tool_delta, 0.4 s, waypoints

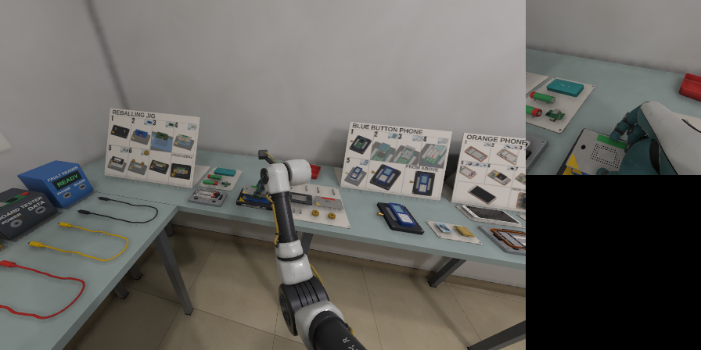R 3 405 544, -55 83 10, 17 -1 99, 24, tips 15 19 124, 15 74 125, 7 44 67, -10 42 60, -21 40 54. Base. Camera 461, 3 53 85, 100 -5 0

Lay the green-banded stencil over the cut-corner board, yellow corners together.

R498502504500492502485t500506499i501495499m500500500r500500500l500500500 B500500500
